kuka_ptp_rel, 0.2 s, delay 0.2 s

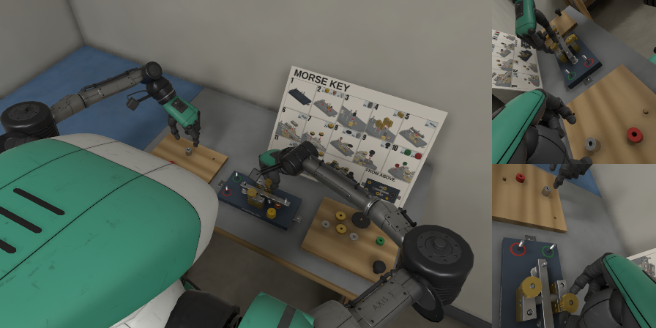R joints 96 37 -103 100 79 -43 16, 513 -20 73, 0 -3 -100, 63 78 -3, 14, tips 15 27 124, 15 67 125, 7 45 70, -10 42 62, -22 41 56. L joints 87 51 -90 67 125 -76 -83, 541 268 78, 0 0 -100, 3 100 0, 32, tips 15 -15 124, 15 -79 126, 6 -44 74, -10 -40 66, -21 -39 59. Torso joints 281. Base. Camera -45 -220 849, 58 28 -77, 44 -90 1

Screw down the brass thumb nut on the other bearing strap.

R: GRIP(8.3)
R: SET_thumb({thumb_x -9.3, thumb_y 6.4, thumb_z 0.1})
R: SET_index({index_x 9.2, index_y -5.5, index_z 0.1})
L: GRIP(32.4)
